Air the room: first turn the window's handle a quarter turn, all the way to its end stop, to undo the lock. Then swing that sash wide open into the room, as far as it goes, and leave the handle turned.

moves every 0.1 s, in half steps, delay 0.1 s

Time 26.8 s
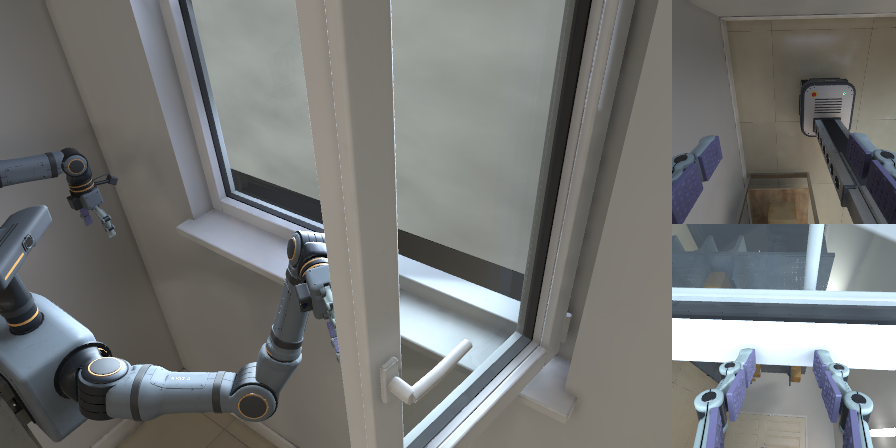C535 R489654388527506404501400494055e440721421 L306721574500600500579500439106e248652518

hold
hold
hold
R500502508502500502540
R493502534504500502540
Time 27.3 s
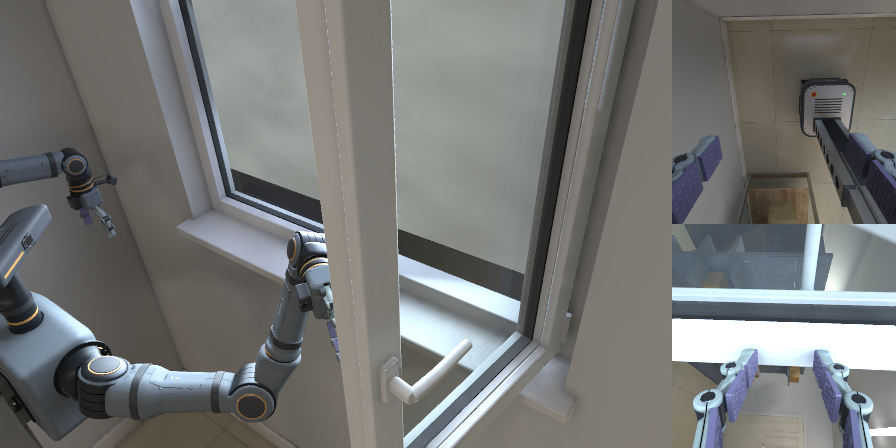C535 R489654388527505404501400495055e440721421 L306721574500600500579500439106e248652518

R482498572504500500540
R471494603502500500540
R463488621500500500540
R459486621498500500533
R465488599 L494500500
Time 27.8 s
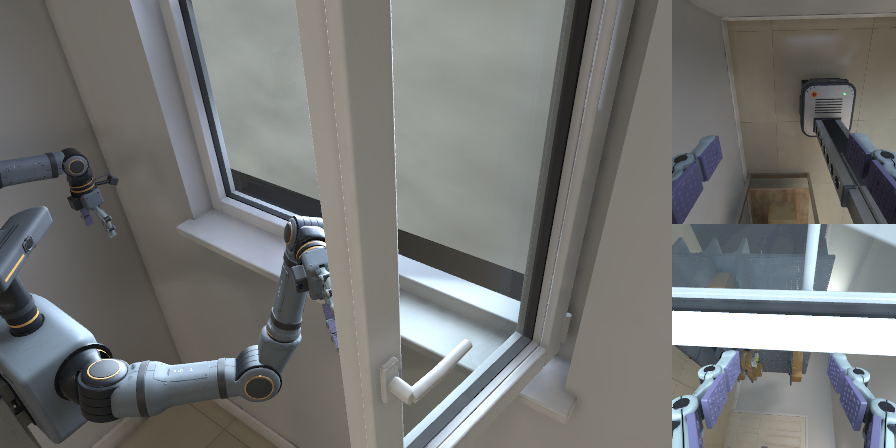C535 R486653405527507404502400493093e437720441 L307721573500600500579500439106e248652518

R474492569
R487496534
R494500510 L500496494
hold
hold
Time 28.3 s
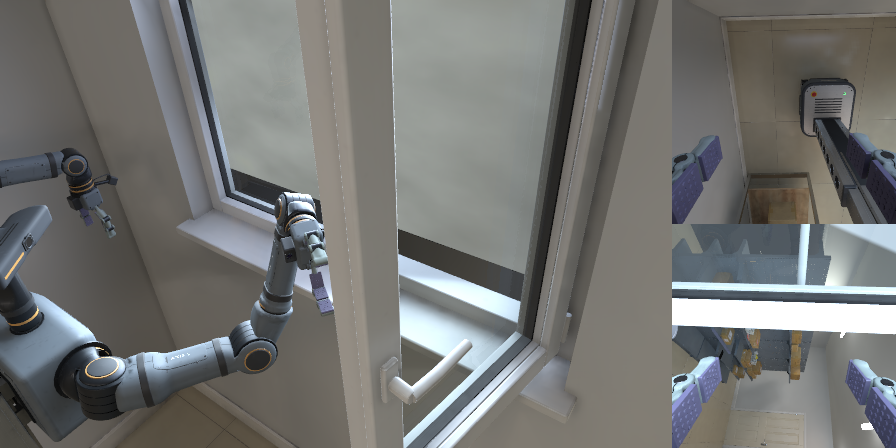C535 R481652417527506404502400494106e435720450 L307721573500600500579500439106e248652518

hold
hold
hold
R496498498
hold
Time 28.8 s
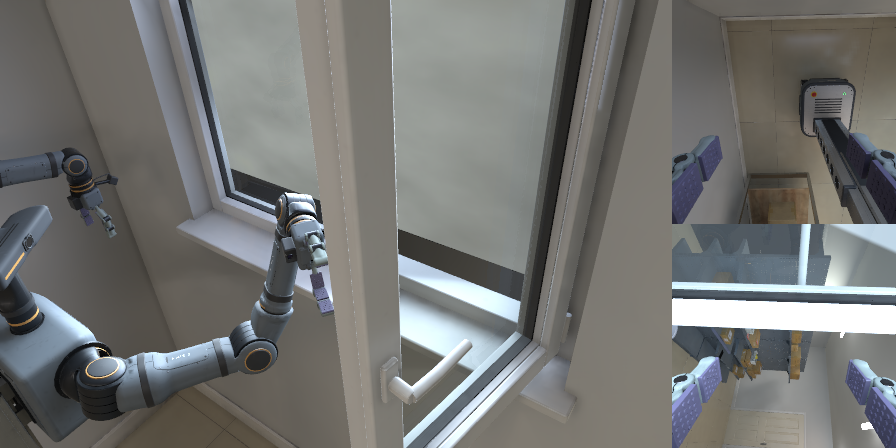C535 R481652417527506404502400494106e434720450 L307721573500600500579500439106e248652518

R496498498
hold
hold
hold
hold
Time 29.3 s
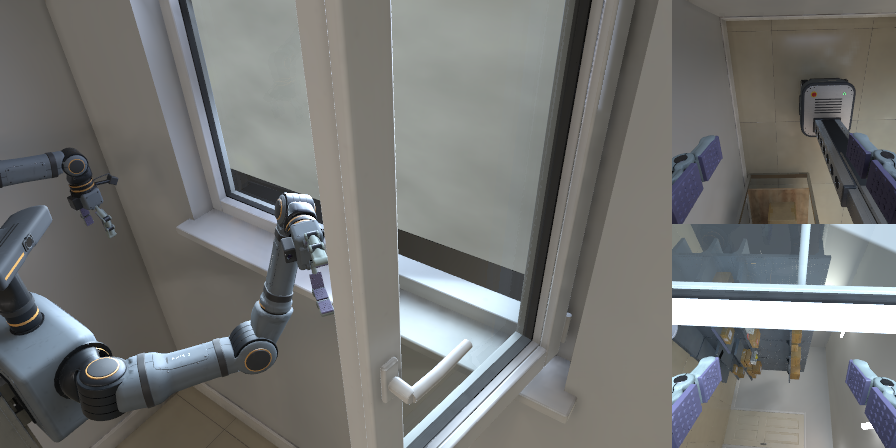C535 R481652418527506404502400494106e434720450 L307721573500600500579500439106e248651518

hold
hold
hold
hold
hold
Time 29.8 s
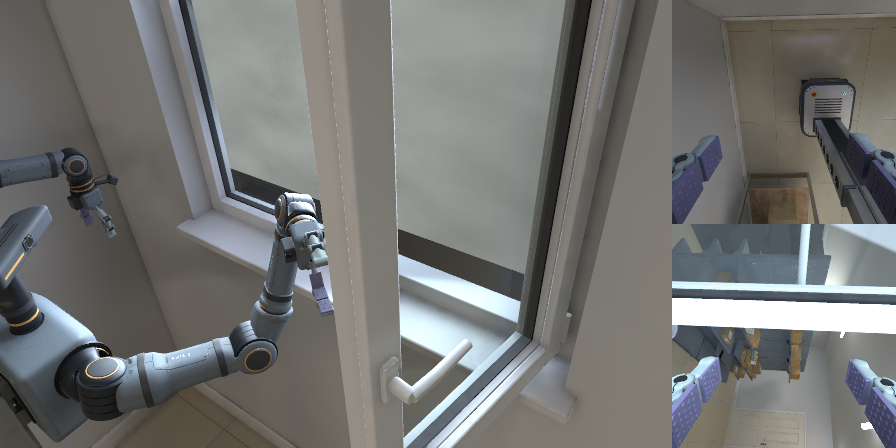C535 R481652417527506404502400494106e434720450 L307721573500600500579500439106e248651518

done
